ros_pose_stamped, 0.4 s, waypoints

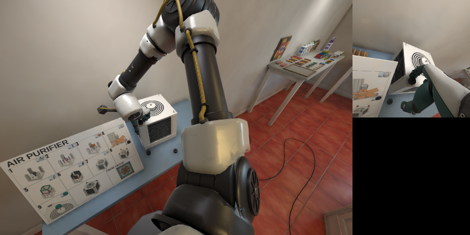R 390 -413 226, 0 0 -100, 46 -89 0, 72, tips 15 4 124, 24 89 126, 7 95 126, -10 40 66, -21 39 60. Base. Head -64 42. Camera 44 -81 703, 30 -66 -68, -90 -44 3
pose: {position: {x: 0.3896, y: -0.4133, z: 0.2257}, orientation: {x: 0.972, y: 0.234, z: 0.002, w: 0.001}}
gripper: {position: 0.0724}
thumb: {thumb_x: 0.0147, thumb_y: 0.0043, thumb_z: 0.1239}
index: {index_x: 0.0236, index_y: 0.0887, index_z: 0.1255}
middle: {middle_x: 0.0069, middle_y: 0.0947, middle_z: 0.1261}
ring: {ring_x: -0.0098, ring_y: 0.0399, ring_z: 0.0661}
little: {little_x: -0.0214, little_y: 0.0393, little_z: 0.0599}
base: {forward: 0.0000, left: 0.0000, turn_left: 0.000}
head: {pan: -1.115, tilt: 0.734}

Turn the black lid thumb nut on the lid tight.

pose: {position: {x: 0.3604, y: -0.4114, z: 0.2263}, orientation: {x: 0.972, y: 0.233, z: 0.001, w: 0.002}}
gripper: {position: 0.0697}
index: {index_x: 0.0235, index_y: 0.0888, index_z: 0.1255}
middle: {middle_x: 0.0067, middle_y: 0.0893, middle_z: 0.1251}
ring: {ring_x: -0.0099, ring_y: 0.0398, ring_z: 0.0661}
little: {little_x: -0.0208, little_y: 0.0394, little_z: 0.0591}
head: {pan: -1.113, tilt: 0.733}
